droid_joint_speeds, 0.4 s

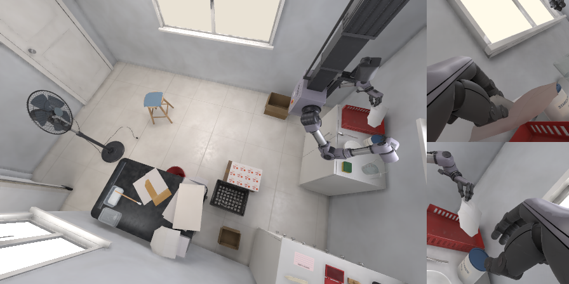R joints 47 22 102 79 -96 -27, 589 -200 1138, 19 43 -88, 36 81 47, 30, tips 15 24 124, 22 69 125, 5 69 125, -11 40 66, -27 38 60. L joints 27 28 98 83 -58 -40, 639 251 1031, 48 -52 -71, -48 52 -71, 0, tips 15 -38 125, 21 -52 126, 5 -49 125, -12 -43 56, -28 -40 51. Torso joints 415. Base. Camera -373 -1032 2296, -18 35 -92, 94 34 -6

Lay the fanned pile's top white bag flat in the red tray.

[0.00, 0.00, 0.00, 0.00, 0.00, 0.00, 0.68, 0.000, 0.000, 0.000, 0.000, 0.000, 0.000, 0.000, 0.000, 0.000, 0.000, 0.000, 0.000, 0.000, 0.000, 0.000, -0.08, -0.07, -0.33, 0.14, 0.01, -0.46, 1.00, 0.000, 0.000, 0.000, 0.000, 0.000, 0.000, 0.000, 0.000, 0.000, 0.000, 0.000, 0.000, 0.000, 0.000, 0.000, 0.000, 0.000, 0.000, 0.000]
